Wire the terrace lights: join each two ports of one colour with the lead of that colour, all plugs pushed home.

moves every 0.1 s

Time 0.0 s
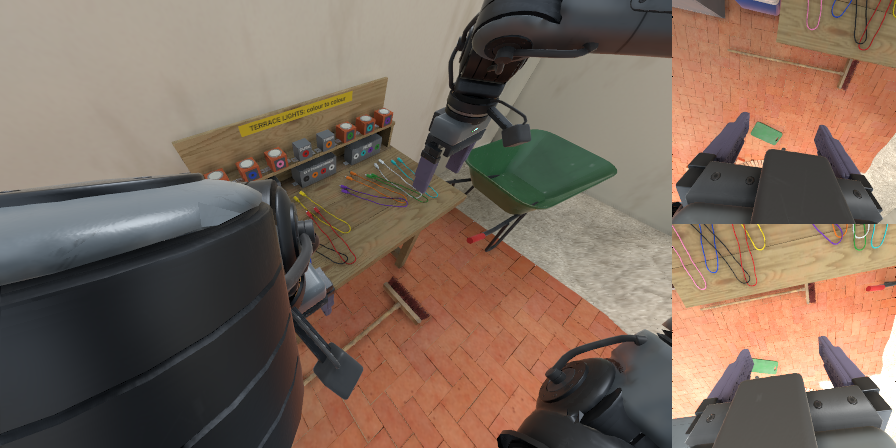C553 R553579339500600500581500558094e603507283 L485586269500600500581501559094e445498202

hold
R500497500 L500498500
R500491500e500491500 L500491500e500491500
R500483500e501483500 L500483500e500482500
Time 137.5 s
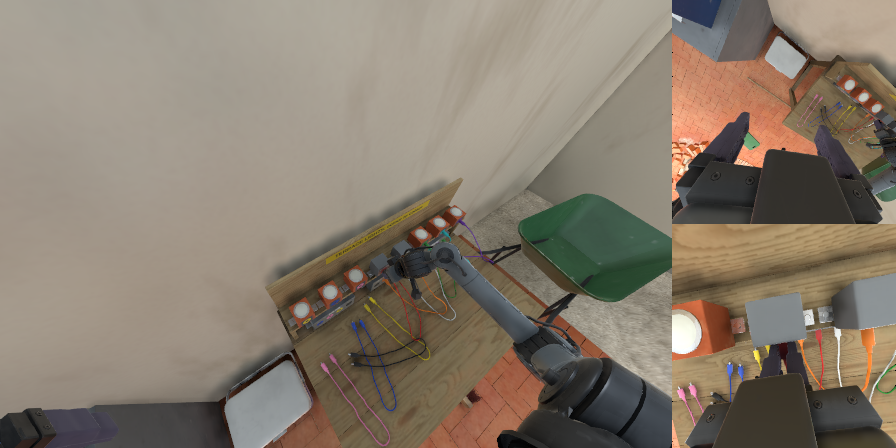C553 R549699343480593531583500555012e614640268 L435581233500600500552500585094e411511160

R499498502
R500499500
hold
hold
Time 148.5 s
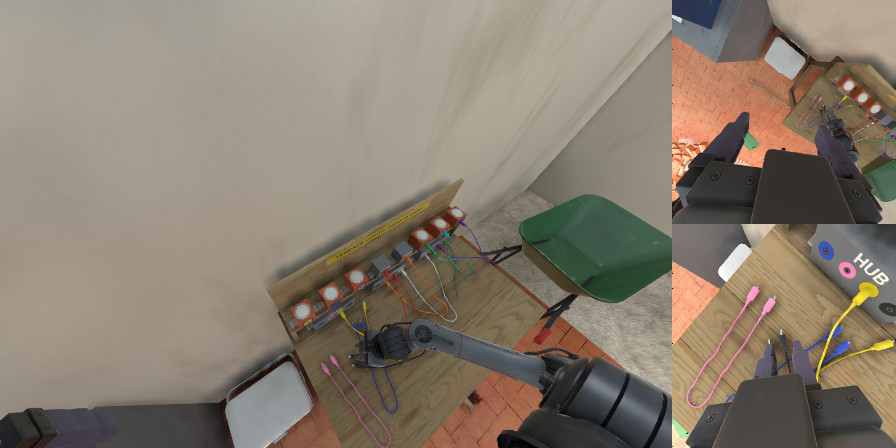C553 R520722281460592502505500600025e619640255 L435581233500600500552500585094e411511160

R501501498500498500500
hold
hold
hold
R499505500
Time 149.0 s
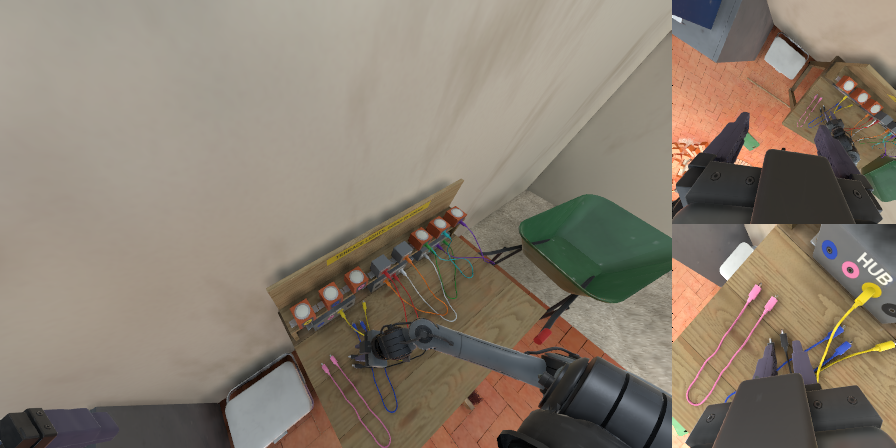C553 R520722281460592502504500600025e620640255 L435581233500600500552500585094e411511160

R498513500500499500500
R497521500
R497527501500499500500
R498527500
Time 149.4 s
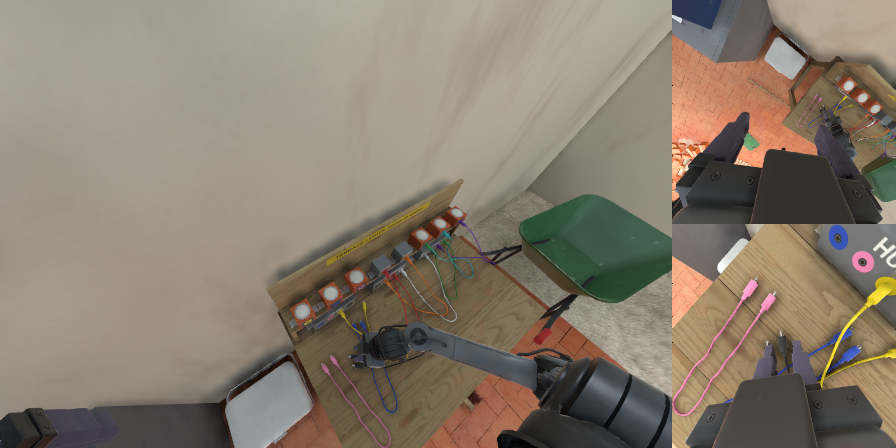C553 R519731281460592501503500600025e616643255 L435581233500600500552500585094e411511160

R500523500
R501518499
R500512499
R500506500
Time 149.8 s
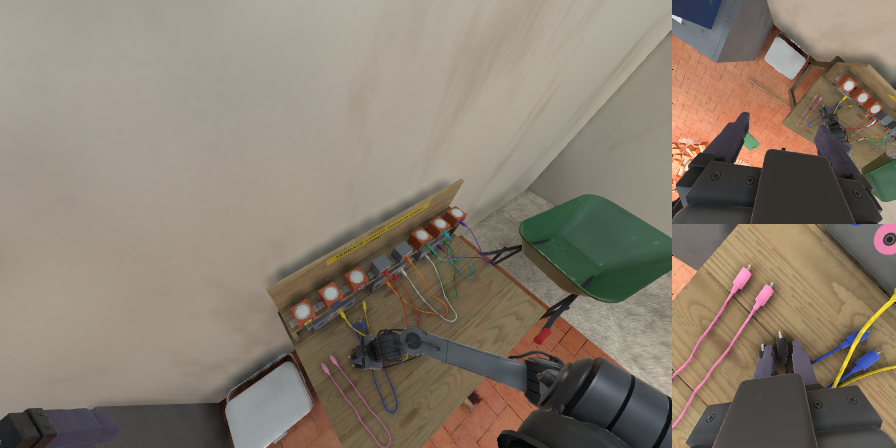C553 R518739281460592501503500600025e613645254 L435581233500600500552500585094e411511160

hold
hold
R501501501500500500475
hold
hold
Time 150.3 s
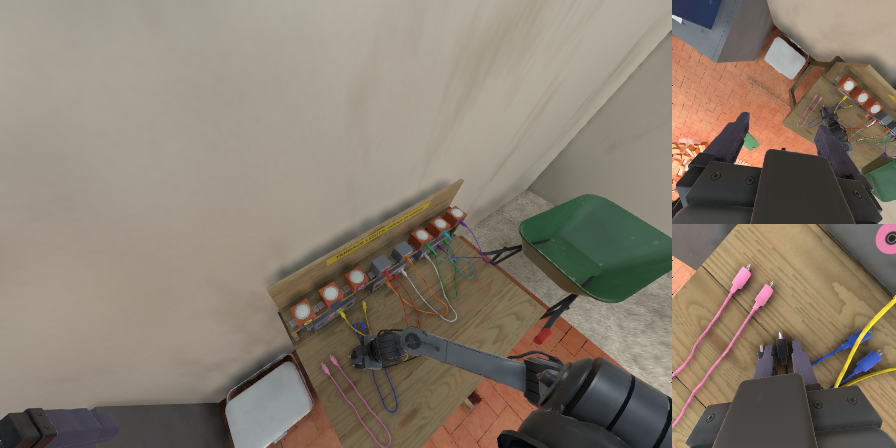C553 R518739281460592501503500600025e613645254 L435581233500600500552500585094e411511160

hold
hold
hold
hold
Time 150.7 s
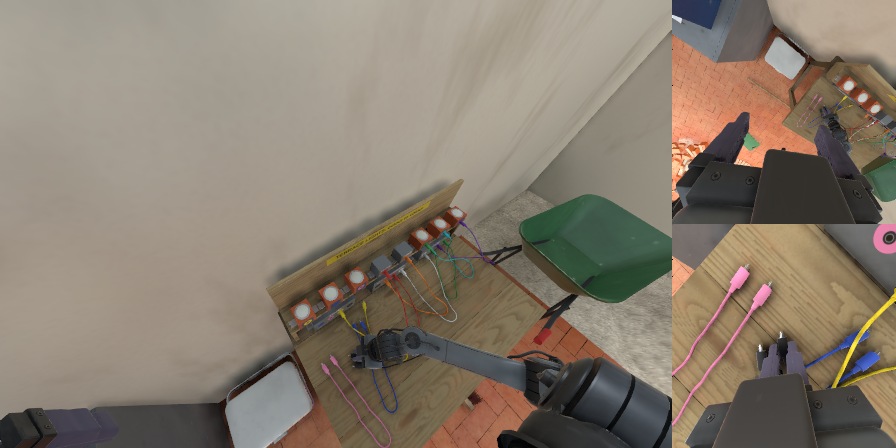C553 R519739281460592501503500600012e613645254 L435581233500600500552500585094e411511160

hold
R500492499
R501481500
R503467506502504499500
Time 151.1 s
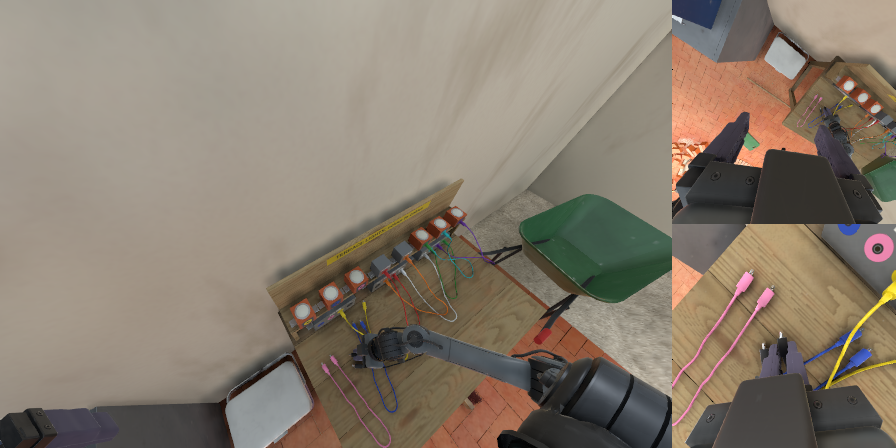C553 R519735281460592501503500600012e615644255 L435581233500600500552500585094e411511160

R506458512503508498500
R511459517505512497500
R514464522507516496500
R517471526507517496500
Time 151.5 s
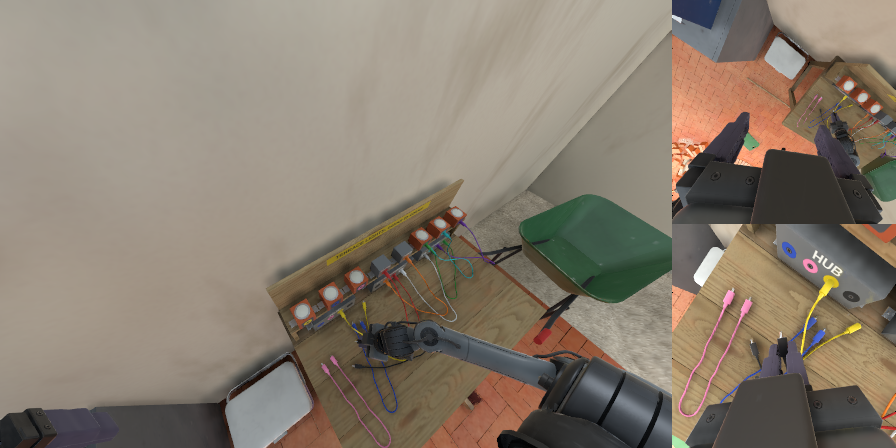C553 R524716290467593517524491597012e622638254 L435581233500600500552500585094e411511160

R519478530507517496500
R522487535508517496500
R525494537508517496500
R526498538508517496500
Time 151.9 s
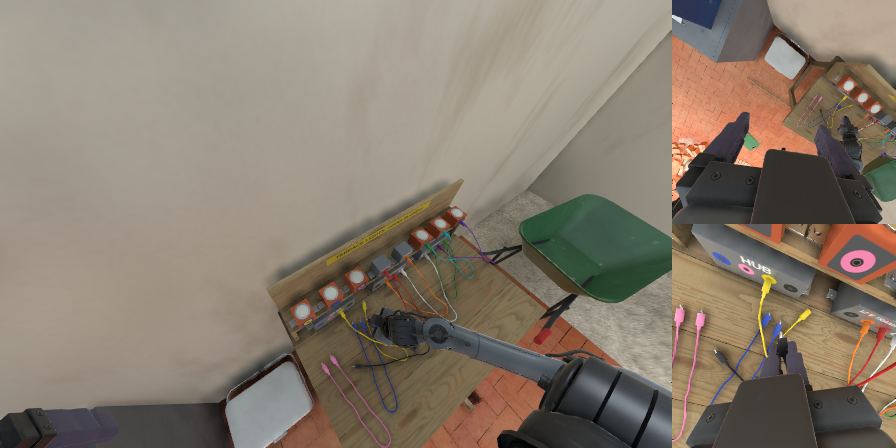C553 R534711305479591535547478586012e626635253 L435581233500600500552500585094e411511160

R527499539507517496500
R527502538507517496500
R526507537508517496500
R523515533508517496500
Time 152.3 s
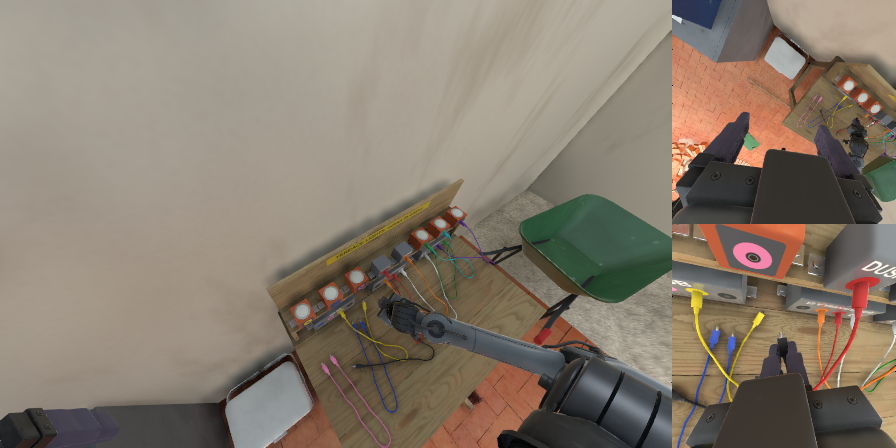C553 R546714322495588548565466568012e626634257 L435581233500600500552500585094e411511160

R521523529507517496500
R516529524506514496500
R511530519505511497500
R505525513503506498500
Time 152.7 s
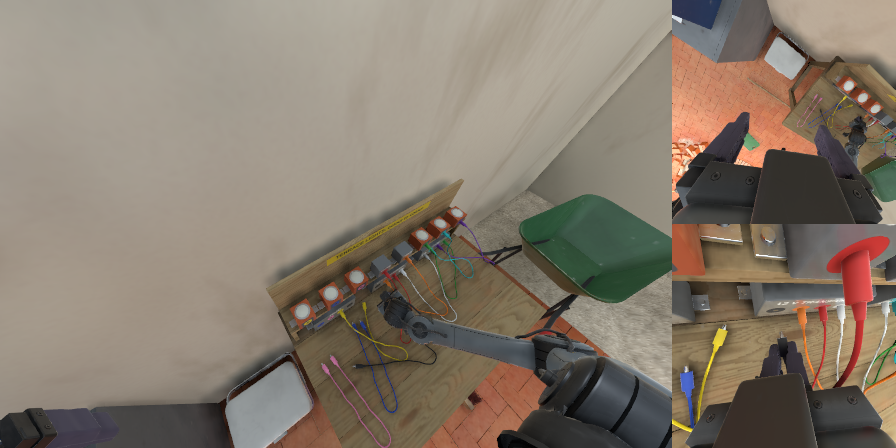C553 R553726332510583554575458551012e619638264 L435581233500600500552500585094e411511160

R500519507501502499500
R499510503
R499503500500500500500
hold
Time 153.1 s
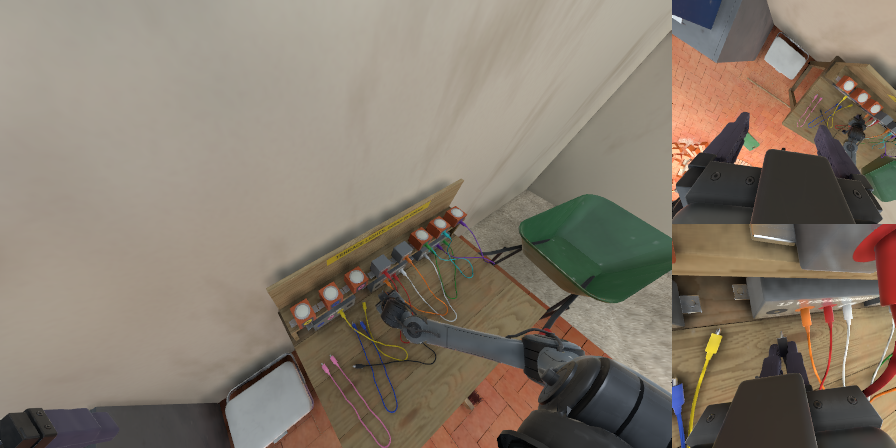C553 R552730333511583555575457550012e615641265 L435581233500600500552500585094e411511160

R500500500
hold
R497500504
R494500507
R493500509
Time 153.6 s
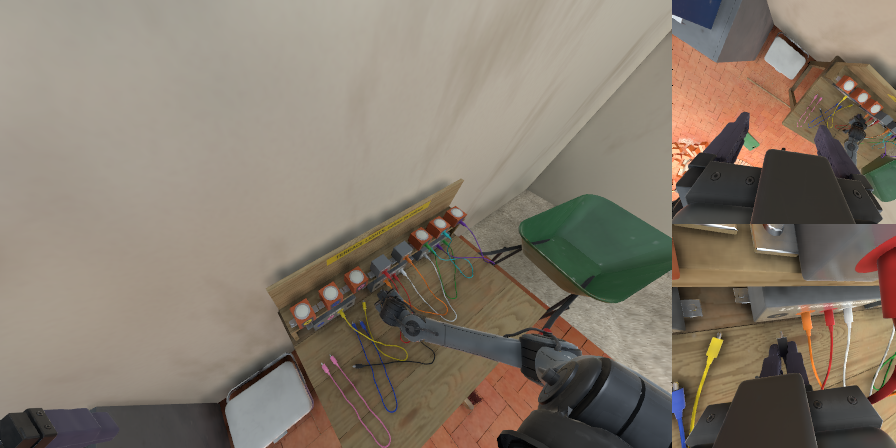C553 R551730335511583555575457550012e614641266 L435581233500600500552500585094e411511160

R494500509
R494500509
R494499509
R494499508
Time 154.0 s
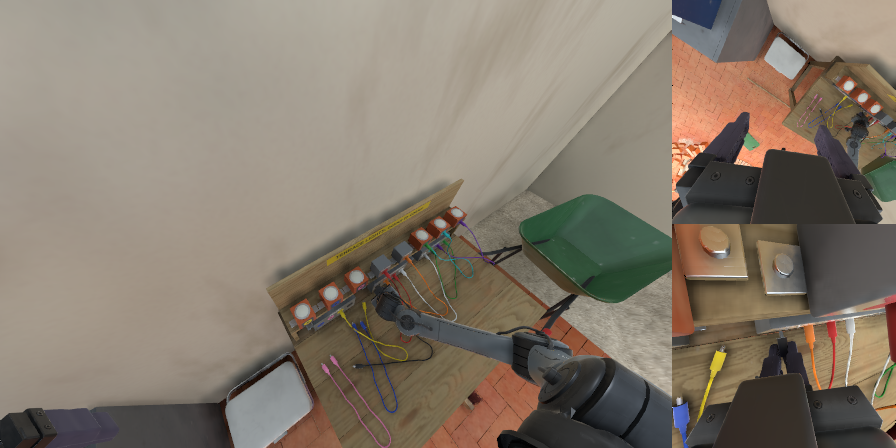C553 R548730338511583555575457550013e611643267 L435581233500600500552500585094e411511160

R494499508
R492498510
R490498513
R489497514
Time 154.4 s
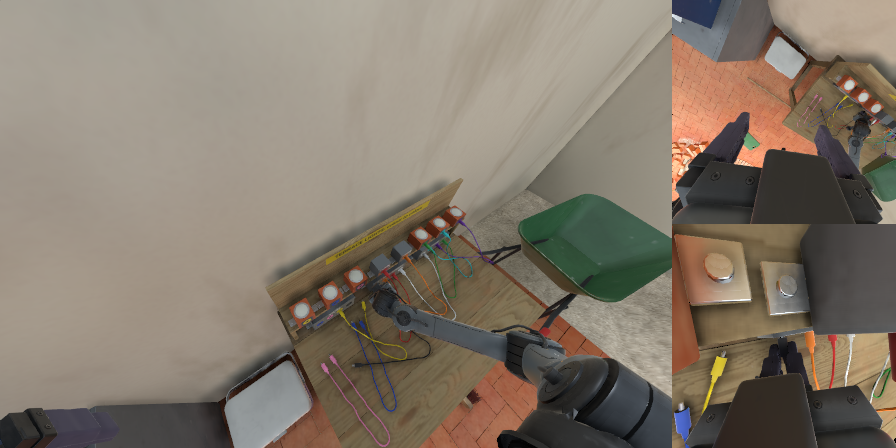C553 R547729340512584554575457550012e608644268 L435581233500600500552500585094e411511160

R488497515
hold
R490496512
R493497508
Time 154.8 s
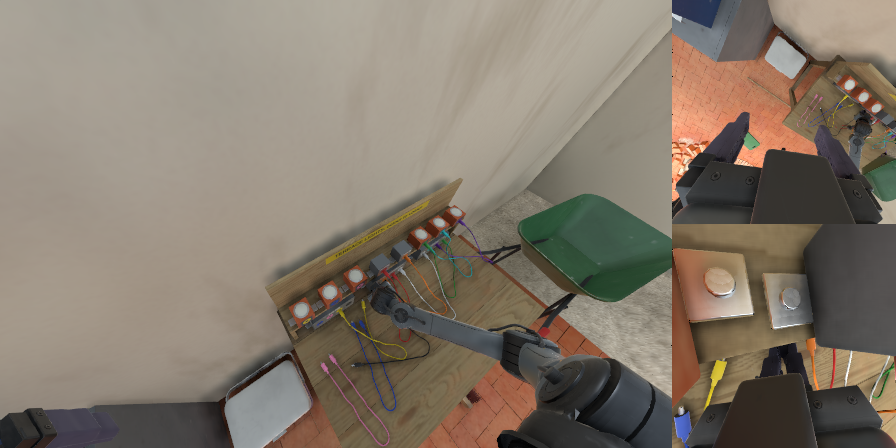C553 R547730341513584553575457550012e607644268 L435581233500600500552500585094e411511161

R496498504
R498499502
R499499500
R499499500
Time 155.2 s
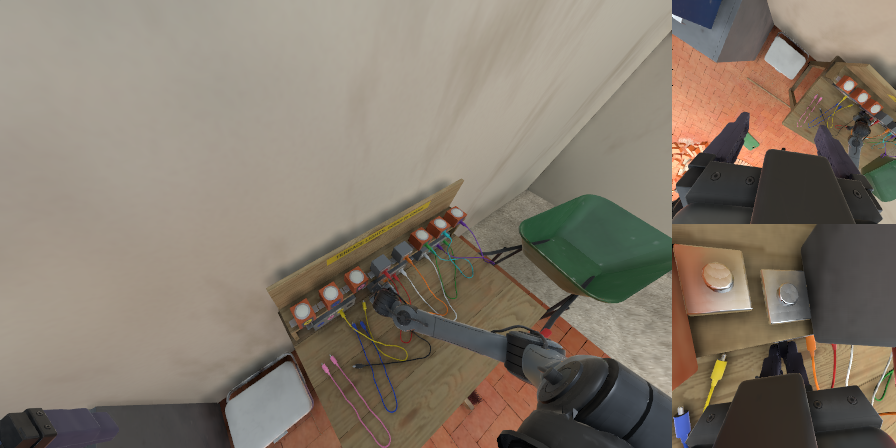C553 R547730341511583554575457550012e609644267 L435581233500600500552500585094e411511160

hold
hold
R499499500501500501513
hold
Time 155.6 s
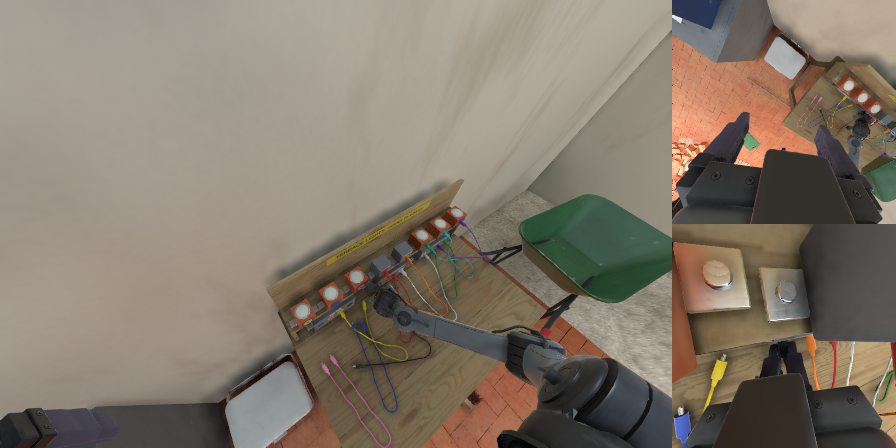C553 R547730341511583555576457549012e609644267 L435581233500600500552500585094e411511160

hold
hold
hold
hold
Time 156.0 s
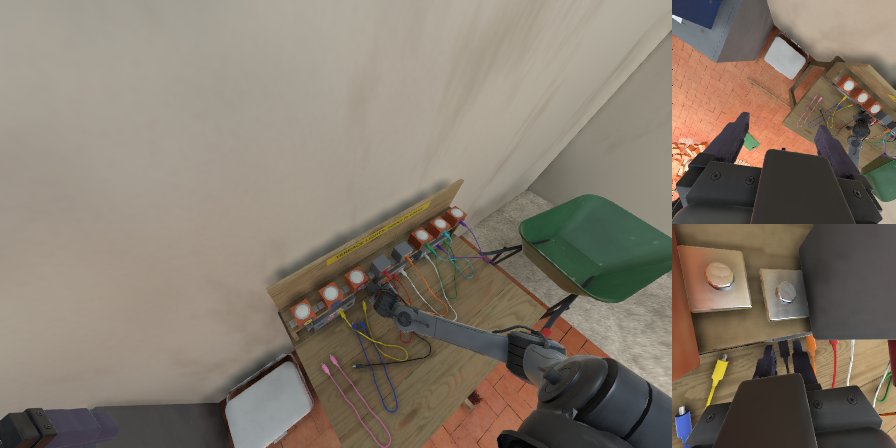C553 R547730341510583555576458549025e609644267 L435581233500600500552500585094e411511160

R500497497
R500492493
R496487485499501501500
R488485477497502505500
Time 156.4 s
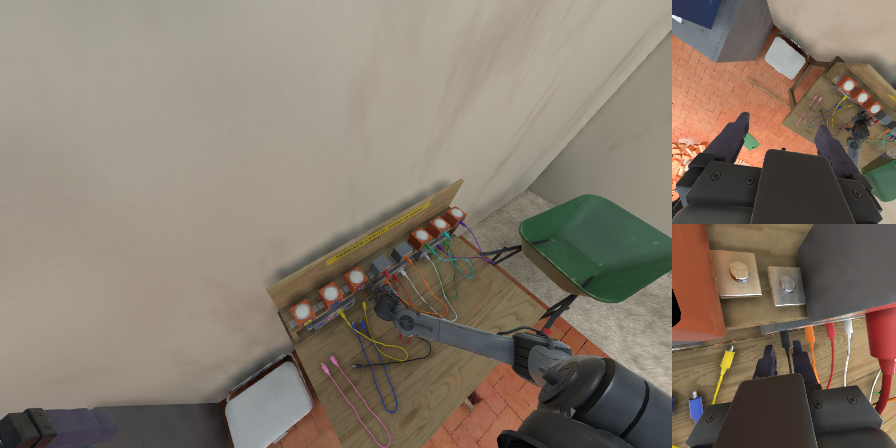C553 R545725336509584554577459549025e611643266 L435581233500600500552500585094e411511160

R480489471495504509500e504503484
R474495467494506511500
R471497467493507513500
R470498467493507514500
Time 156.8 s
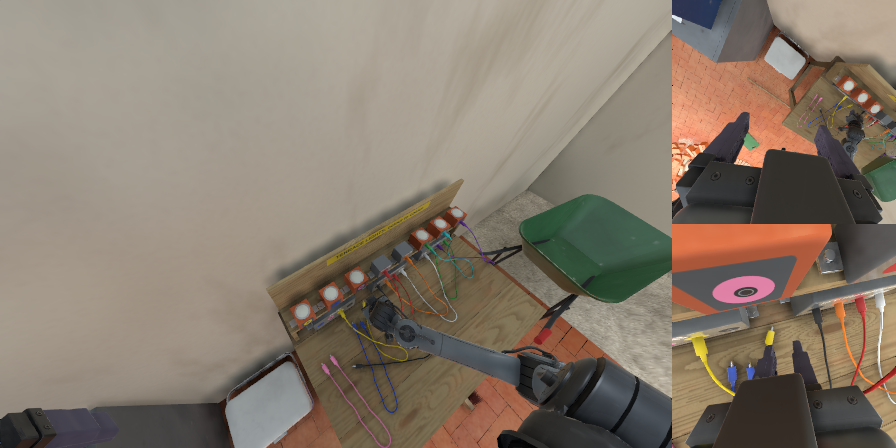C553 R534722322498589545587479545025e611646257 L435581233500600500552500585094e411511160

R472499469493507513475
R474499472493506512500
R478499477495505510500
R486499483497503506500
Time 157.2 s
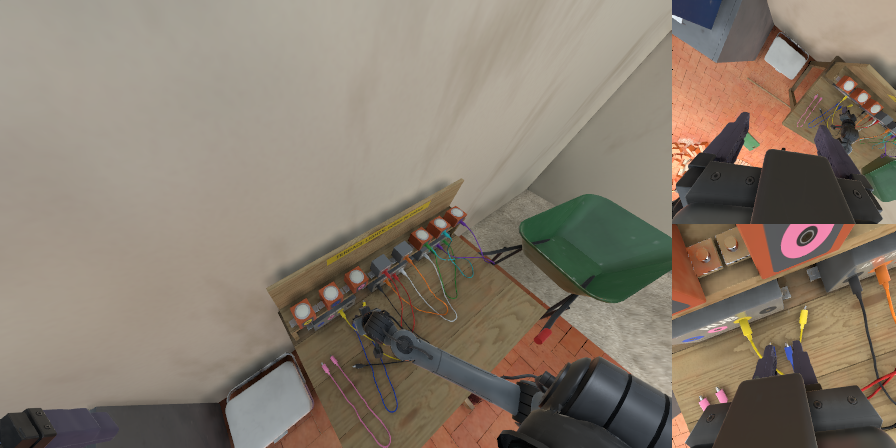C553 R524722310487592538592497538019e606650244 L435581233500600500552500585094e411511160

R492499491498501503500
R497499497499501502500
hold
hold
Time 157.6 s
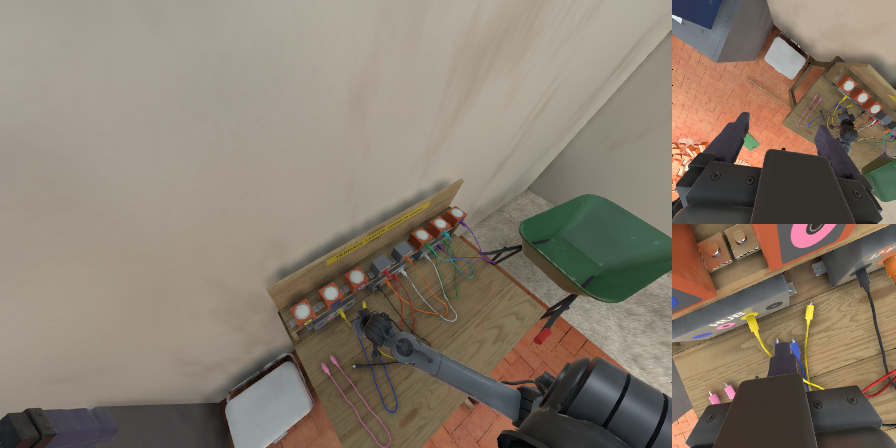C553 R522722309485592537593500537000e605650241 L435581233500600500552500585094e411511160

hold
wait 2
R494504496
R488508491
R480512485500499500500
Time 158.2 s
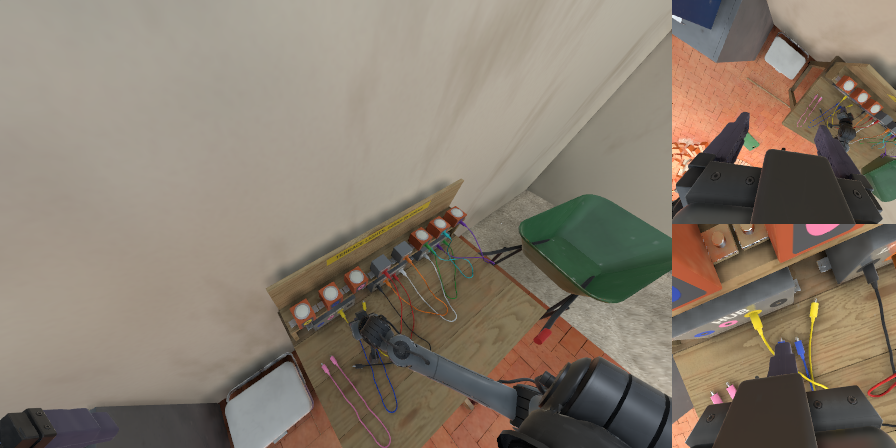C553 R520723307485592537593500537000e604651242 L435581233500600500552500585094e411511160

R476517482
R481524486
R492527493
R505519501
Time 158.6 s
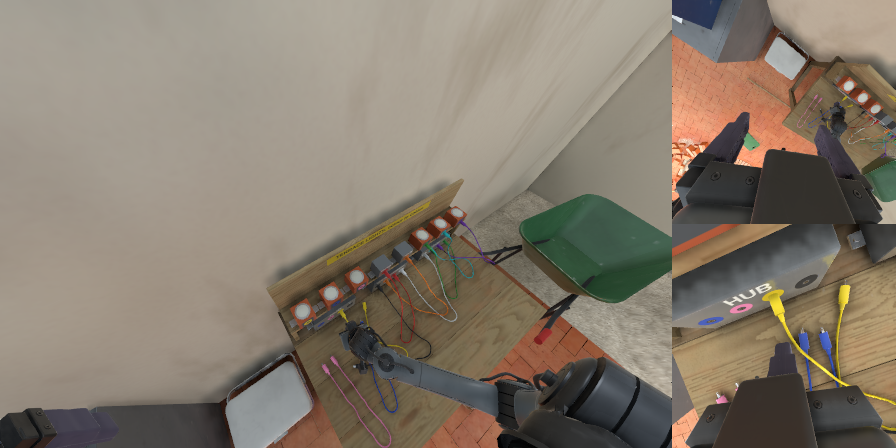C553 R512733301485592537593500538000e597653245 L435581233500600500552500585094e412511160

R514508507
R516502509
R514500507500500500525
R507500504
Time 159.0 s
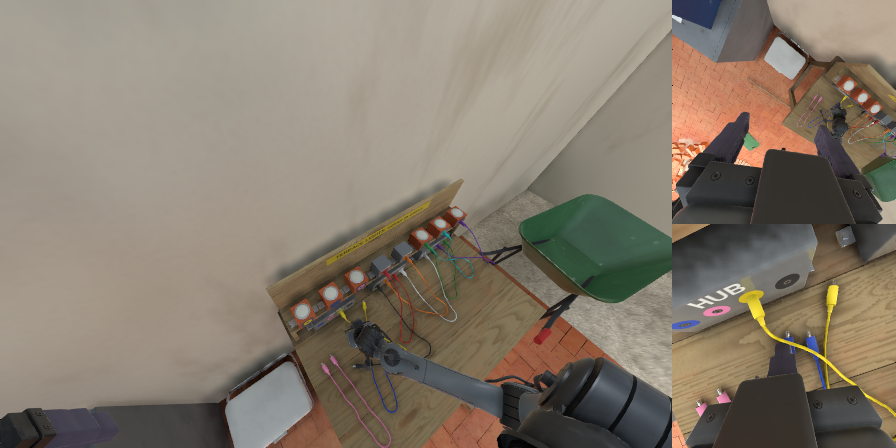C553 R517735304485592537593500538000e600652243 L435581233500600500552500585094e411511160

hold
hold
hold
hold
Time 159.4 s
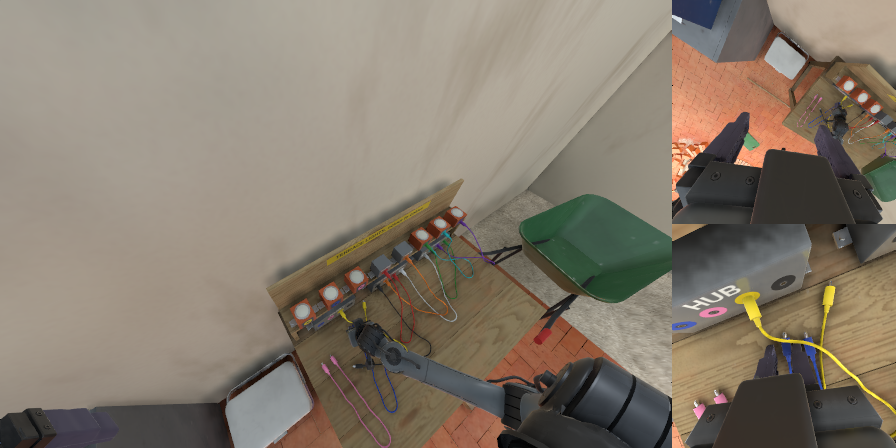C553 R518735304485592537593500538025e600652243 L435581233500600500552500585094e411511160

hold
hold
R501503501e500500504
R501507501500501500500
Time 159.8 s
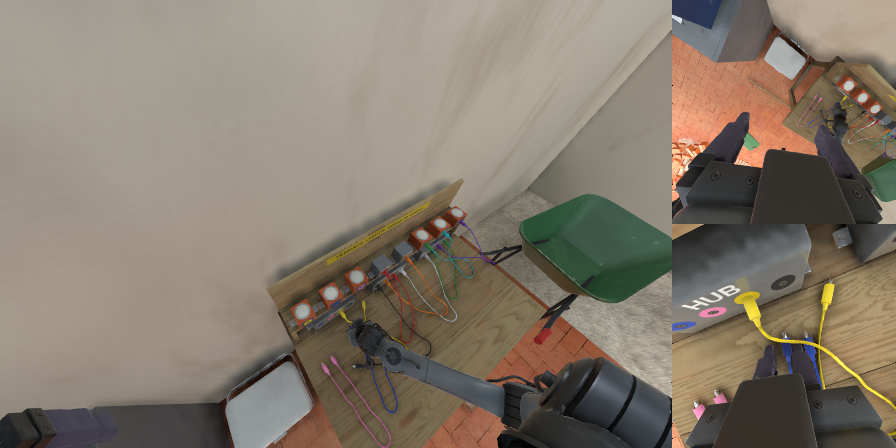C553 R519736305485592537593500538025e600652244 L435581233500600500552500585094e411511160

R500509500
R499509499
hold
hold
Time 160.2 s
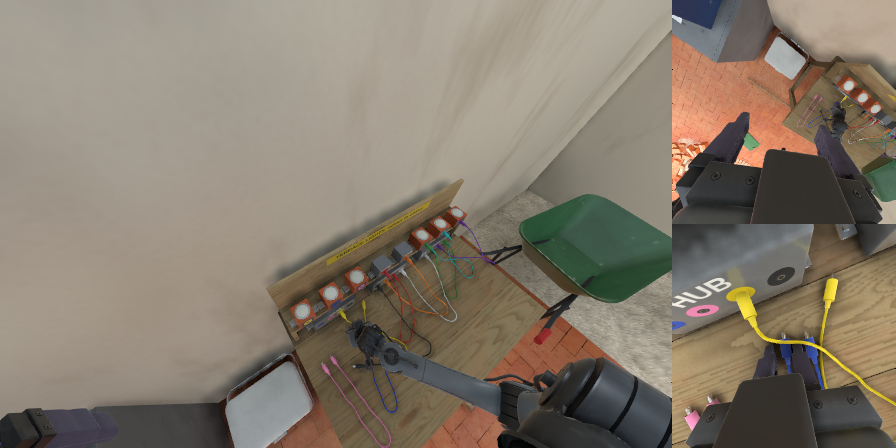C553 R519739305485592537593500537025e599653244 L435581233500600500552500585094e411511160

R500501500500500500475
hold
hold
hold
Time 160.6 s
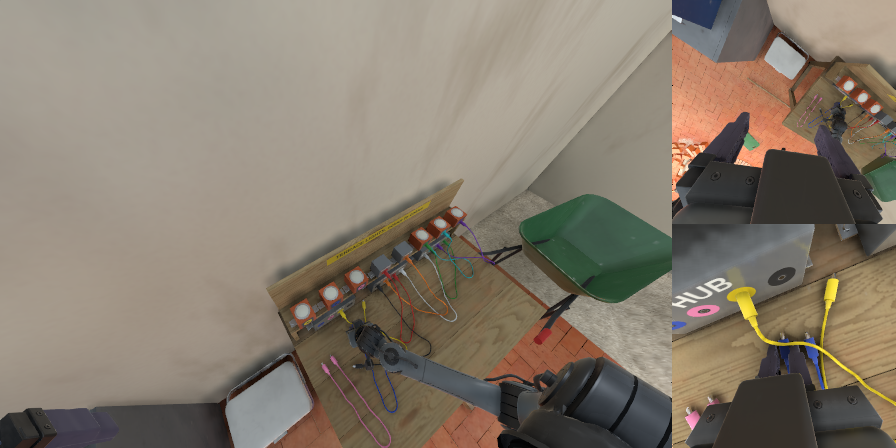C553 R518739304485592537593500537013e599653244 L435581233500600500552500585094e411511160

hold
hold
hold
hold
R504498492
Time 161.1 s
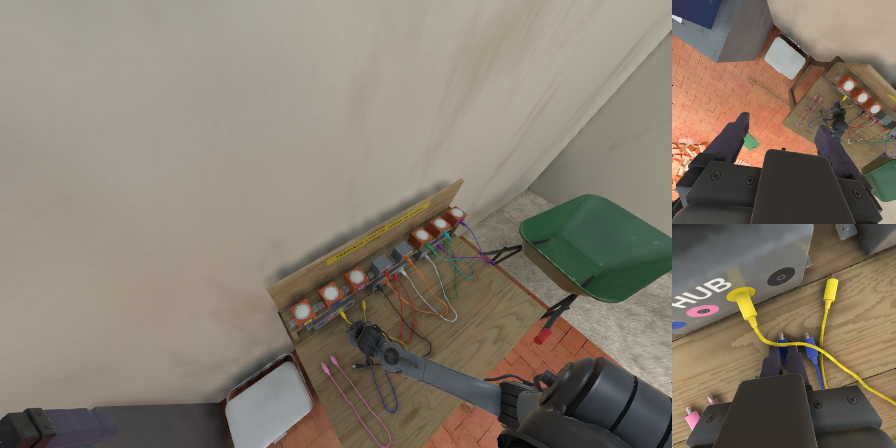C553 R519739304485592537593500537012e599653244 L435581233500600500552500585094e411511160

R505493485
R499478484
R490462488
R480455491500497500500
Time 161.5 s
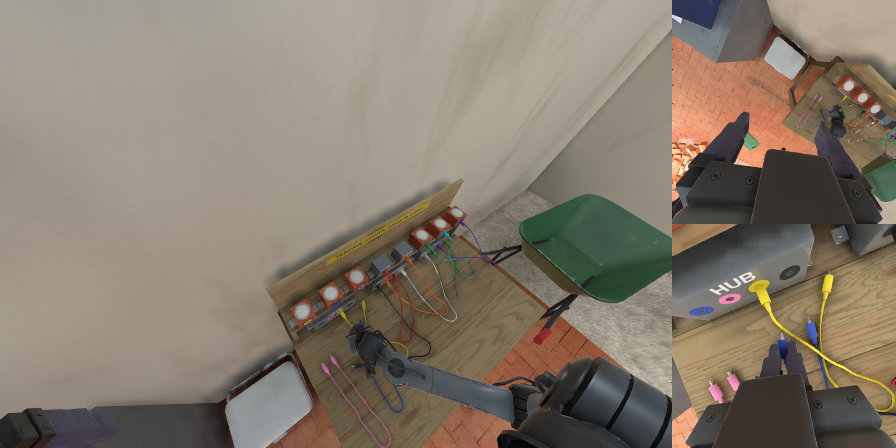C553 R517727298485592537593500538012e604651243 L435581233500600500552500585094e411511160

R472459492500493499500
R460475492500490500500
R452494492500489500500
R459513493500491500500
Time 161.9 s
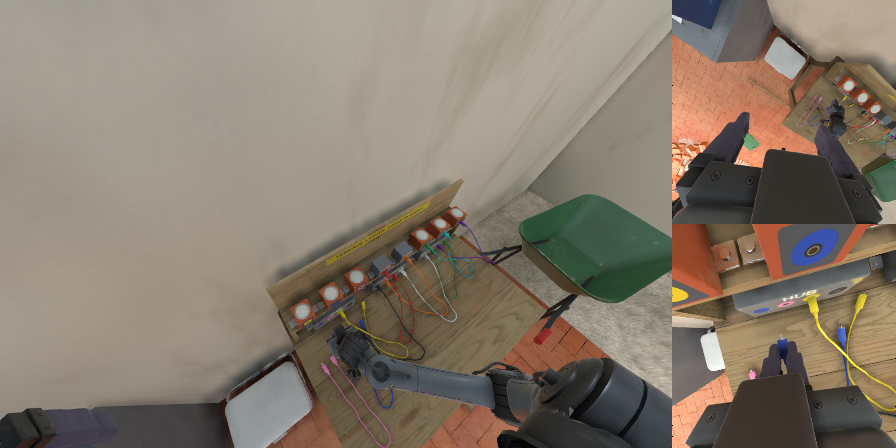C553 R499719294480592535586500551012e596653250 L435581233500600500552500585094e412511160

R472526497500493500500
R486527500
R494520503
R499511503
